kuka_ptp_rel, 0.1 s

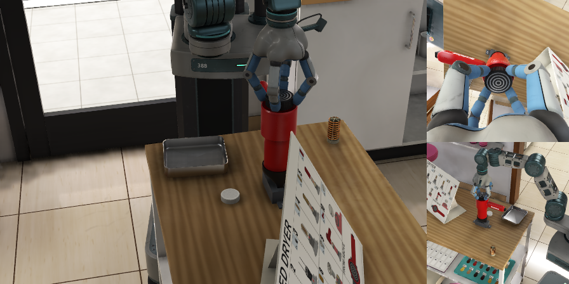R joints -3 -18 26 73 0 81 36, 634 160 247, 0 0 -100, 96 -27 0, 51, tips 0 -35 156, 36 0 157, 0 36 157, -34 0 157. Torso joints 587. Base. Camera 1844 56 901, -84 -2 -53, -1 100 -3

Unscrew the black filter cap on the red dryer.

PTP_REL {A1 1.14, A2 -1.62, A3 0.32, A4 -0.49, A5 0.25, A6 0.16, A7 -11.18}
GRIP(36.5)
